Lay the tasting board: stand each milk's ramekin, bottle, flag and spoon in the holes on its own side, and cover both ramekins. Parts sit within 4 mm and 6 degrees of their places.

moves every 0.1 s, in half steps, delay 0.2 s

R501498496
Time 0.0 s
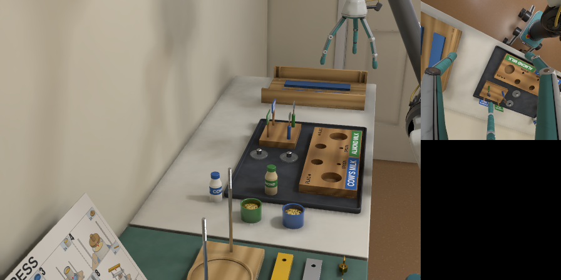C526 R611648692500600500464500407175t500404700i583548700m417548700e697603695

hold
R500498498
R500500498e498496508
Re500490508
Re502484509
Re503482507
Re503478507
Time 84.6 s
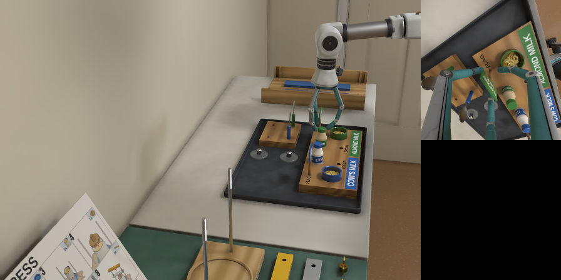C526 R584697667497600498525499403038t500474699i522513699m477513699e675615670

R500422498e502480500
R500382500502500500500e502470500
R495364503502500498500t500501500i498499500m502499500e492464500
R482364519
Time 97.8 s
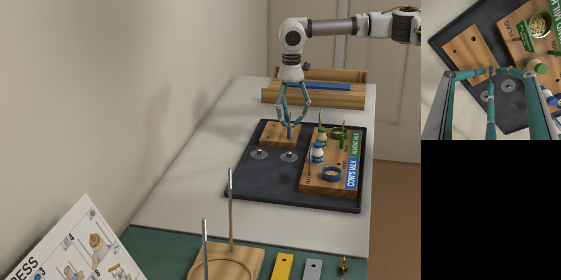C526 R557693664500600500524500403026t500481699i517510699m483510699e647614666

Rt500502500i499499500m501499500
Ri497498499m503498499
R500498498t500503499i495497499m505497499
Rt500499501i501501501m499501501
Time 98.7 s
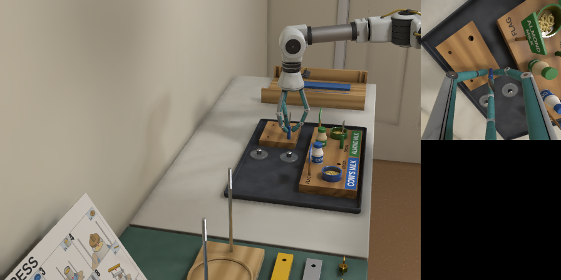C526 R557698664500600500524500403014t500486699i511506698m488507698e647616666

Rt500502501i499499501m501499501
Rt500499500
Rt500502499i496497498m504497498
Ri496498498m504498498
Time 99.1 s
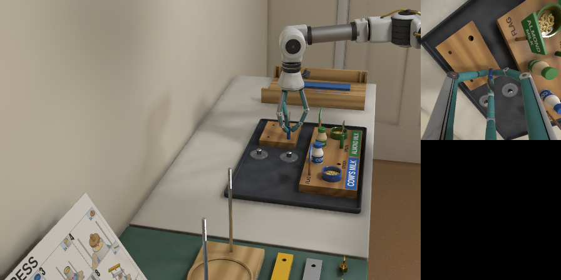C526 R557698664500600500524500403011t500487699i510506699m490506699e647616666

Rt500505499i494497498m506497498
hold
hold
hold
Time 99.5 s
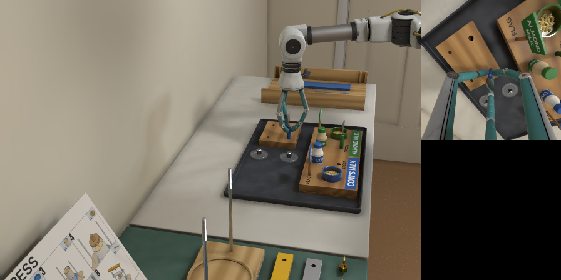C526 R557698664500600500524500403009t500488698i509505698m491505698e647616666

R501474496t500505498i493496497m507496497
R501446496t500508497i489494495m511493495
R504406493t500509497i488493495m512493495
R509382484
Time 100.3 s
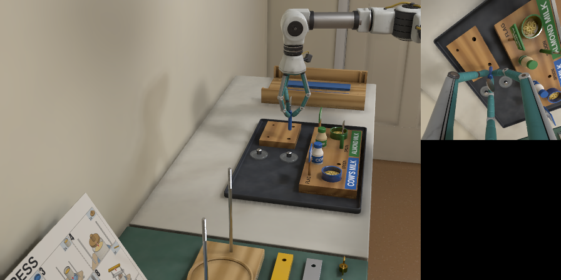C526 R558681662499600500524500403007t500489698i508504698m492505698e648610666

R576468381
R578486377
R577500375
R576512377
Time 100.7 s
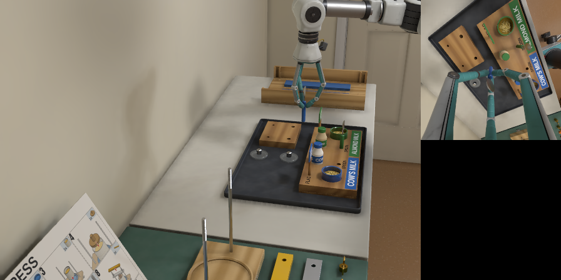C526 R568670647499600501524501403007t500489698i508504698m492505698e655606668

R570526386
R562536398e514508503
R552550417
R540562435
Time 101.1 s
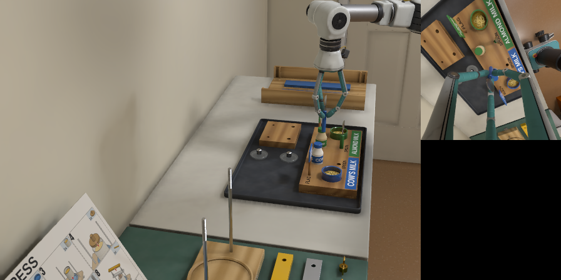C526 R580671628499600501524501403007t500489698i508504698m492505698e659607668

R528570455
R518570473
R509552486
R504532493
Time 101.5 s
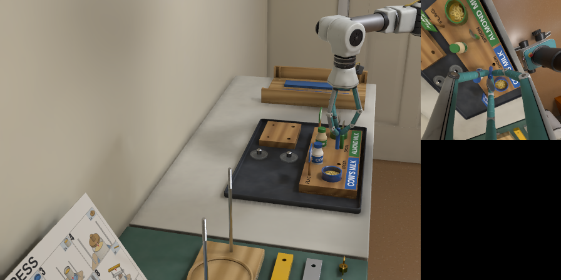C526 R588681616500600501524501403007t500489698i508504698m492505698e659610668

hold
R501504496
hold
hold
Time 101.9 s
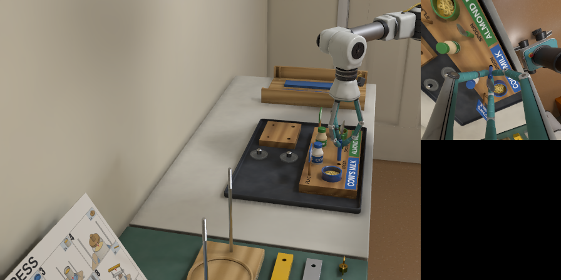C526 R589688615500600500524500403007t500489698i508504698m492505698e659612668

hold
R500500498
R500506498
R500510498
R503510496
R501510496t500509497i489495496m511492496
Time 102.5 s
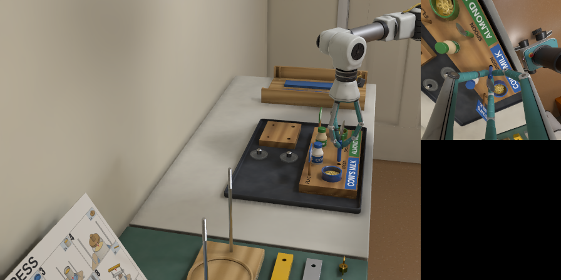C526 R589688615500600500524500403007t500489698i508504698m492505698e659613668

R501510496
R500512498500504500500
R502512498500508500500
R502512498502514502500
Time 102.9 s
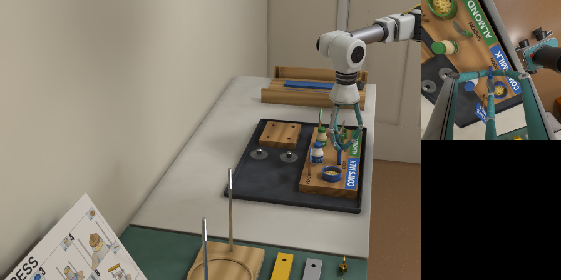C526 R589691615500600500524500403007t500489698i508505698m491505699e659613668

R503510496502516502500
R503510496502516502500
R501510496502514500500
R501512496502510500500
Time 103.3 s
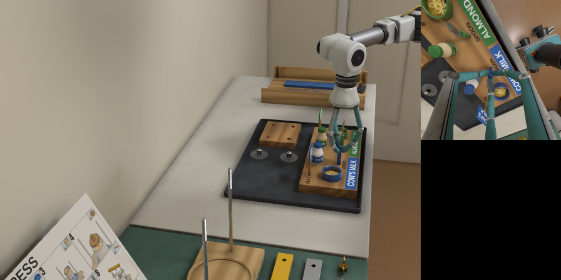C526 R589693615499600500518501402007t500489698i508505698m491505699e659614668

R501512496
R501510496
R503508496
Rt500504499i495497498m506496498
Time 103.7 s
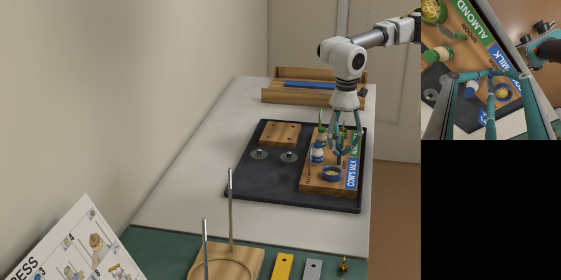C526 R589695615499600501511501401007t500489698i508505698m491505699e658615668

R502502498t500500501i500500501m500500501
R500500498t500499500i501501500m499500500
Rt500499500i501501500m499501500
Rt500498499i502501499m498501499
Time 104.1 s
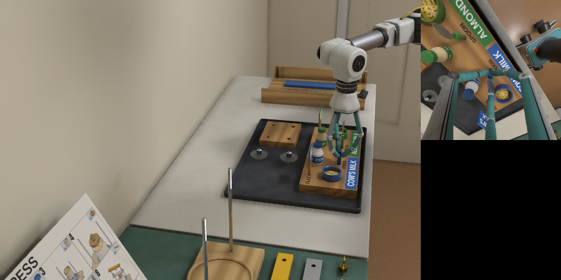C526 R589696614499600501511501401008t500488699i508505699m491505699e659615668

Rt500497500i502501500m498501500
Rt500491500i508505500m492505500
Rt500493501i508505501
Rt500495501i507504501m494504500
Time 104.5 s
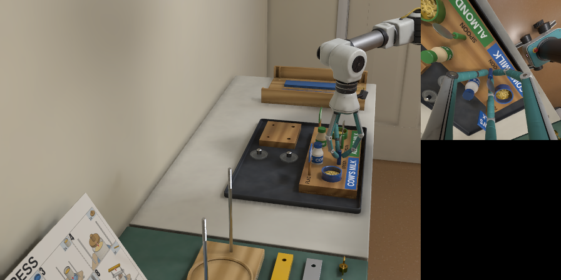C526 R589696615499600501511501401013t500486698i510506698m489506699e658616668

hold
Rt500499500m499501500
Ri501500500
hold
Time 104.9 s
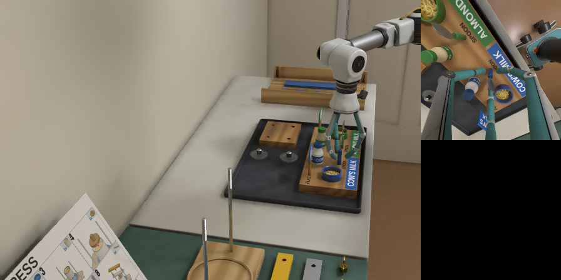C526 R589696615499600501511501401030t500478699i518511699m481511699e658616668

hold
hold
hold
R503464496
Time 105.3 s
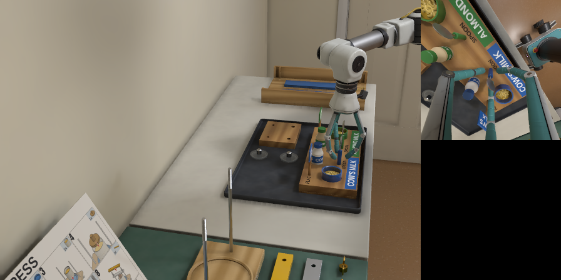C526 R589696615499600501511501401031t500478699i519511699m481511699e658616668

R503430496e510472502
R501394496500498500500
R498376498500496500500t500499500i501501500m499500500
R489368504
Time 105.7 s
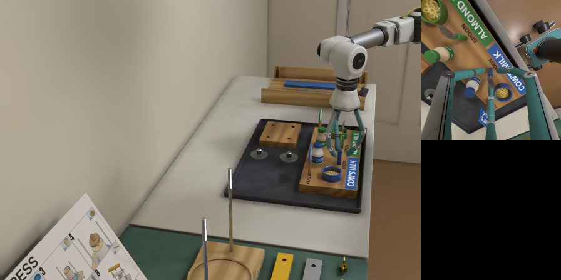C526 R589693615499600501511501401031t500478699i519511699m481511699e659614668

R474374515500494500500
R448398532500494500500
R424430552500494500500
R405466564500494498500e457488491
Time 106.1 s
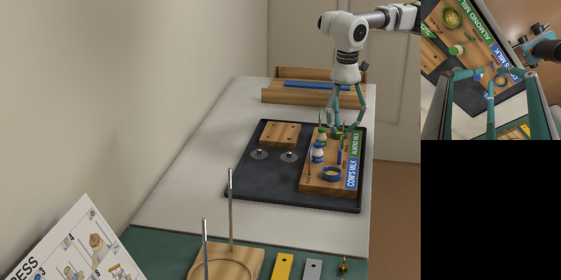C526 R587673615499600501513501401033t500477699i520512700m480511699e658607668

R396496570500494498500e448492487
R398526571500494500500
R403550566500494500500
R417578558
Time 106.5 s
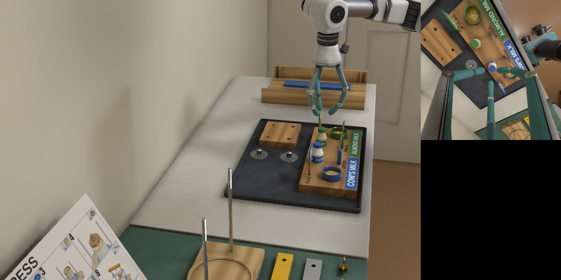C526 R574665625500600500517500401033t500477699i520512700m480511699e651604666

R433598548502494500500
R450612533502494502500
R469618522502494502500
R483606511502494502500
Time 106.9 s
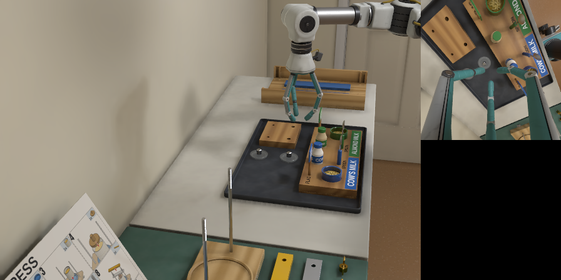C526 R559675635501600500520499402033t500477699i520512700m480511699e642608664

R493588505502494502500
R496556499
R500532498
hold
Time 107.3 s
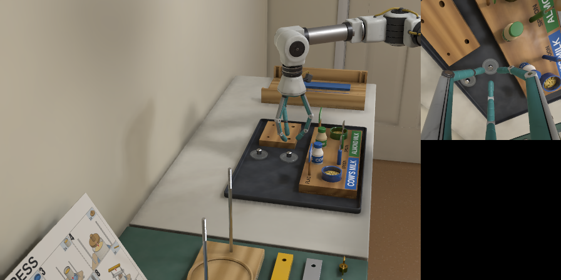C526 R554693638500600500523500403033t500477699i520512700m480511699e640615663

R503504496500500500500
hold
hold
hold
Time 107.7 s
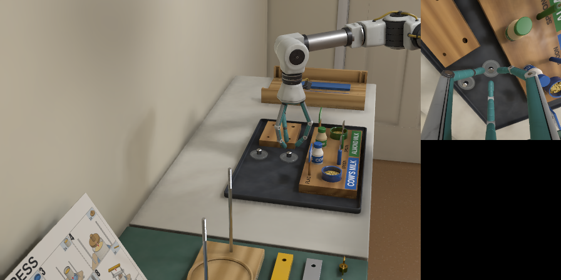C526 R554698638500600500524500403033t500477699i520512700m480511699e640617663

R501516496
R501536496t500502500i498498500m502499500
R501548496
R500546498t500506499i492495498m508496498
R502532498t500503500i498499500m502499500
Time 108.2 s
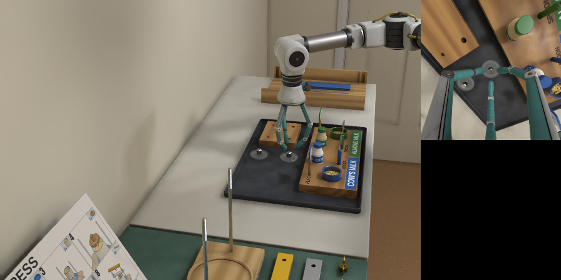C526 R554700638500600500524500403033t500477699i520512700m480511699e639618663

Rt500503499i495498499m504498499
Rt500499501i502501501m498501501
Rt500502499i496498499m503498499
Rt500500501i500500501m500500501
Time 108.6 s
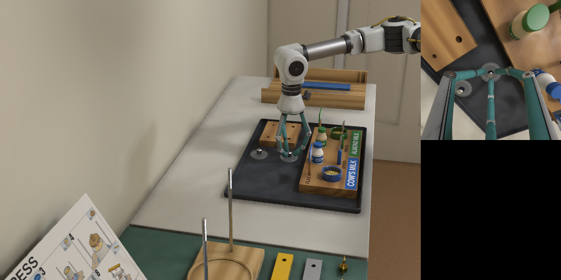C526 R554707638500600500524500403023t500482699i515509699m485509699e639620662

Rt500504501i497498501m502498501
Ri498498501m502499501
Rt500505500i496498500m504498500
Rt500506500i495497500m504498500
R500498498t500506500m504498500
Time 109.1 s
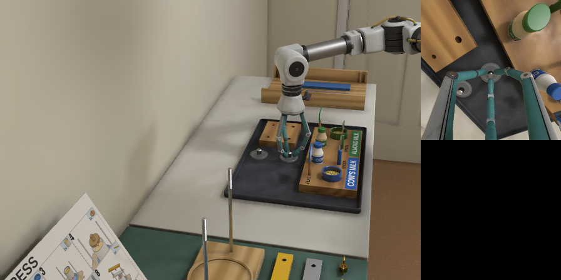C526 R554707638500600500524500403017t500485700i512507700m487507699e639621662

Rt500503498i495497498m504497498
Rt500506496i490494495m509494495
Rt500506497m509494496
Ri492496497
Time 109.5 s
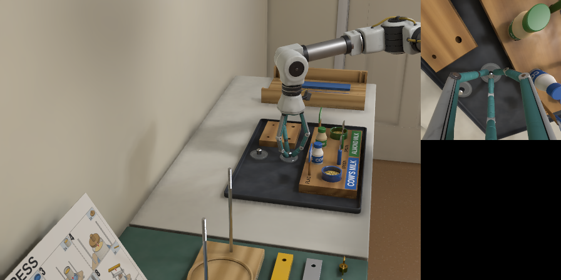C526 R554707638500600500524500403013t500488700i511506701m488507700e639621663

Rm508496497
hold
hold
R501470496t500510497i487493495m513492495e502484502
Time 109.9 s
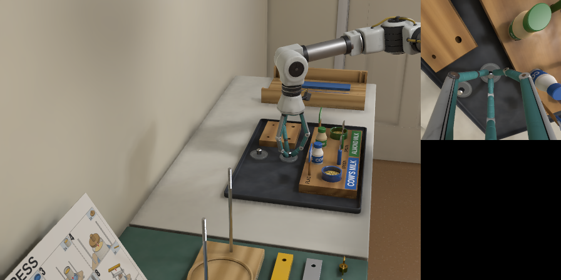C526 R554707638500600500524500403012t500488699i510506699m489506699e639621662

R503442495t500513495i484491492m517490493
R504406489i483490492
R510382482
R514370470i484490493m517490493
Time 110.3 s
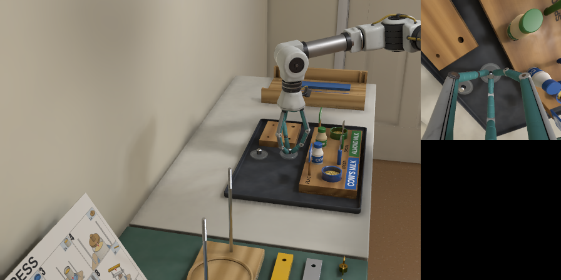C526 R554702638500600500524500403010t500488699i509506699m489506699e639619663

R523370460t500512496
R535380440
R545396421
R557424403
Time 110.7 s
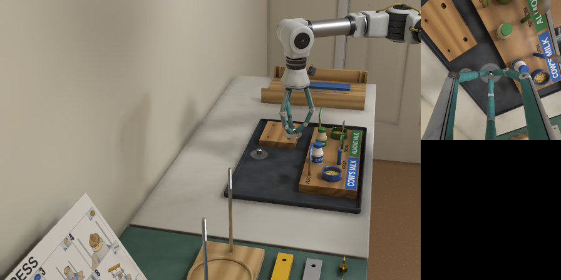C526 R557682633500600500524500403010t500489699i509505699m489507699e641612664

R563448390e504478501
R566472385e500486500
R565486385e491492496
R561498394e489498496
